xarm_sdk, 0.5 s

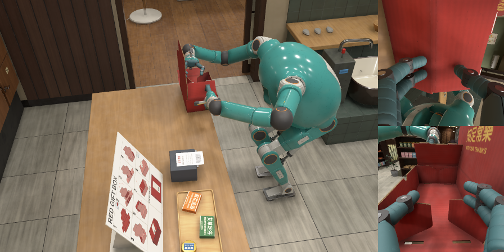R 522 -119 87, 1 100 -7, 100 0 9, 67, tips 0 -42 146, 12 42 147, -12 43 146. L 488 107 98, 3 -92 -38, 0 -38 92, 40, tips 0 28 144, 12 -29 146, -12 -29 145. Base. Camera 741 1617 1218, -8 -75 -65, -99 14 -4
right.set_servo_cartesian([521.5, -119.3, 87.1, 129.6, -83.5, 140.1])
right.set_gripper_position(452)
right.move_thumb(0.0, -41.8, 145.5)
right.move_index(11.5, 41.8, 146.6)
right.move_middle(-11.5, 42.8, 146.3)
left.set_servo_cartesian([488.2, 106.6, 97.9, 112.6, -0.6, 1.6])
left.set_gripper_position(272)
left.move_thumb(0.0, 28.3, 143.9)
left.move_index(11.5, -29.2, 145.5)
left.move_middle(-11.5, -29.1, 145.5)
base.move(0.0, 0.0, 0.0)

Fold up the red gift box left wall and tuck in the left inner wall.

right.set_servo_cartesian([521.6, -119.2, 75.8, 142.9, -84.0, 127.2])
right.set_gripper_position(454)
right.move_thumb(0.0, -41.7, 145.6)
right.move_index(11.5, 42.2, 146.6)
right.move_middle(-11.5, 41.2, 146.2)
left.set_servo_cartesian([489.5, 94.5, 86.6, 135.4, -0.3, 1.8])
left.set_gripper_position(358)
left.move_thumb(0.0, 35.8, 145.1)
left.move_index(11.5, -33.2, 146.4)
left.move_middle(-11.5, -34.3, 146.6)
base.move(0.0, 0.1, 0.0)
